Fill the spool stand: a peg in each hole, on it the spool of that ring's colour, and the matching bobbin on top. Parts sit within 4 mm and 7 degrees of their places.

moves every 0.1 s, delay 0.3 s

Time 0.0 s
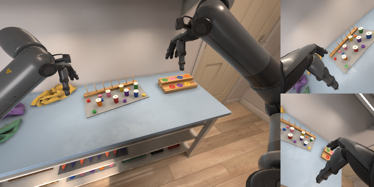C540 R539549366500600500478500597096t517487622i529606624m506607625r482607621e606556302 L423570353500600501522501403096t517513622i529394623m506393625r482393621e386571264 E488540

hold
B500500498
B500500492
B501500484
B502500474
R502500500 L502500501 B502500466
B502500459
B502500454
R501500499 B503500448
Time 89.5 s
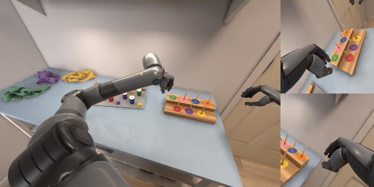C540 R632591352481586547506453588022t517527623i525566625m506566625r486567621e611584227 L532597381503600504427505432021t517472623i525435625m506435625r487460567e430578331 E541540

L449499523500489501500
L450499523499489500500
L450499523499490501500
L450500524500490501500
L450500524500490501500
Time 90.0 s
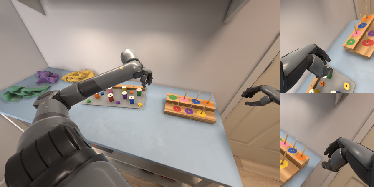C540 R632591352481586547506453588022t517527623i525566625m506566625r486567621e611584227 L502596395503600503443504418021t517472623i525435625m506435625r487460567e416575322 E541540

L449500523499490501500
L450499523499490501500
L450499523500490501500
L450499523500489501500
L450499524500489501500
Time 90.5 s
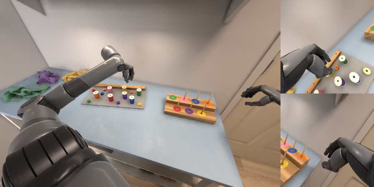C540 R632591352481586547506453588022t517527623i525566625m506566625r486567621e611584227 L476596406502600502458502409021t517472623i525435625m506435625r487460567e410576316 E541540

L450499524500490501500
L450500524499490501500e499491502
L450500523499488501500e500490504
L450500523500486501500e502491506
L452501522500486501500e504491508
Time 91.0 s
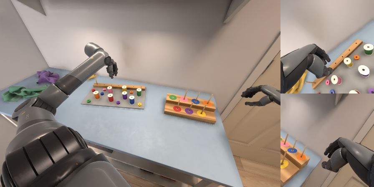C540 R632591352481586547506453588022t517527623i525566625m506566625r486567621e611584227 L449596419501600501476501403021t517472623i525435625m506435625r487460567e409574315 E541540

L455502522500487501500
L458506521500492500500
L462510518
L475512512501499501500
L489513505
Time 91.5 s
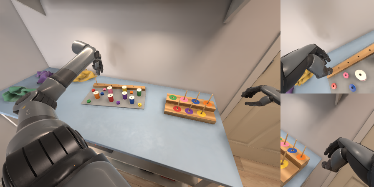C540 R632591352482586547506453588022t517527623i525566625m506566625r486567621e611584227 L422597431500600500499500400021t517472623i525435625m506435625r487460567e412570320 E541540

L497510501
L500504500
L501501500
hold
hold
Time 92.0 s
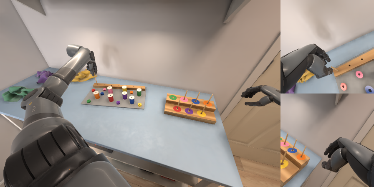C540 R632591352481586547506454588022t517527623i525566625m506566625r486567621e611584227 L413603435500600500501500400021t517472623i525435625m506435625r487460567e414570322 E541540

hold
L502503497
L503508494
L502514495
L502518497
L501518499
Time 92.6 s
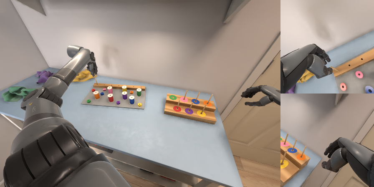C540 R632591352481586547506454588022t517527623i525566625m506566625r486567621e611584227 L413604434500600500501500400021t517472623i525435625m506435625r487460567e413572321 E541540

L500514499
L500507499
hold
L500500500
Lt500497500i500504500m500503500
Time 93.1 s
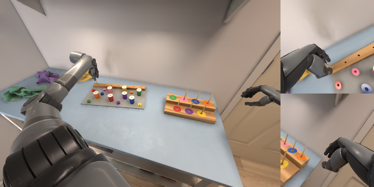C540 R632591352481586547506454588022t517527623i525566625m506566625r486567621e611584227 L414612433500600500501500400021t517472623i525435625m506435625r487460567e413575319 E541540

Lt500495500i499506500m500505500
Li499506500m500505500
Lt500496500i499507499m500505500
Lt500496500i499507499m500505500
Lt500496500i499506500m500505500
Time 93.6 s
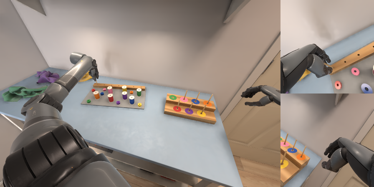C540 R632591352481586547506454588022t517527623i525566625m506566625r486567621e611584227 L414612433500600500501500400011t517467623i525441625m506440625r487460567e413575319 E541540

Lt500496500i500504500m500505500
Lt500496500i500503500m500505500
L500498500t500496500
L500492500t500496500m500500499
L500483499t500499499i500502499m500502499r500500499
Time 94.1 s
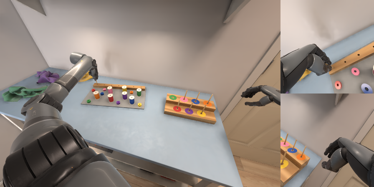C540 R632591352481586547506454588022t517527623i525566625m506566625r486567621e611584227 L414612433500600500501500400000t517462624i524447625m506446625r487460567e413575319 E541540

L500473499t500499499r500500498
L500468500t500498499i500503499m500503499
L501471500
L500478500i500502500r500500499
L500488500e499492502
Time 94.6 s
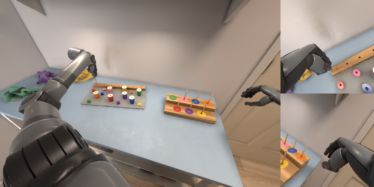C540 R632591352481586547506453588022t517527623i525566625m506566625r486567621e611584227 L414600433500600500501500400000t517461623i524449625m506448625r487460565e412571320 E541540

Le498494500
hold
hold
hold
hold
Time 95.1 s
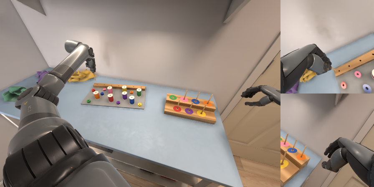C540 R632591352481586547506453588022t517527623i525566625m506566625r486567621e611584227 L414596433500600500501500400000t517461623i524449625m506448624r487460564e412568321 E541540

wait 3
L504494498
L511488496
L524485491500501500500
L535486488500503500500
L537491487499510499500
L536494488499516498500
L540496487499518498500
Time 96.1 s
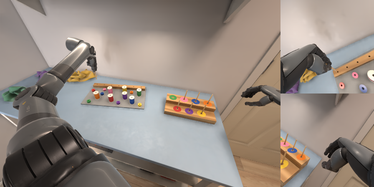C540 R632591352481586547506454588022t517527623i525566625m506566625r486567621e611584227 L424591430500600500499500400000t517461623i524449625m506448624r487460564e411567319 E541540

L546496484500518498500
L550496483500517498500
L552496482499516498500
L553498482499516499500e504499504
L553498482499515499500
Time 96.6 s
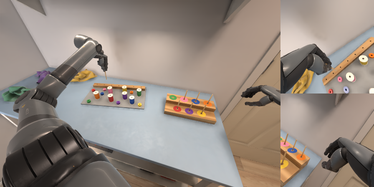C540 R632591352482586547506454588022t517527623i525566625m506566625r486567621e611584227 L444588423502600500471500404000t517461623i524449625m506448624r487460564e411570319 E541540

L551497483499515498500
L551496483500515498500
L552497483500514498500
L552497482500512498500
L553497482500509499500
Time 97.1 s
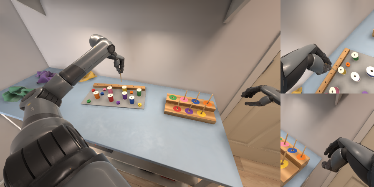C540 R632591352482586547506454588022t517527623i525566625m506566625r486567621e611584227 L473587414503600498444500417000t517461623i524449625m506448624r487460564e415570323 E541540

L552497483499507499500
L552497483499507499500
L552497482500507499500
L552497482500506499500
L552497482500506498500
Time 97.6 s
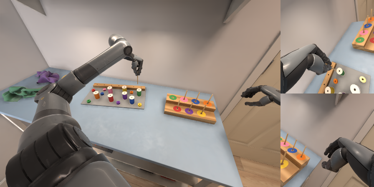C540 R632591352482586547506454588022t517527623i525566625m506566625r486567621e611584227 L505585403504600496429500430000t517461623i524449625m506448624r487460564e424570331 E541540

L552498483500507498500
L552500483500508499500
L552504483500509499500
L550508483500508499500
L543516485500505499500
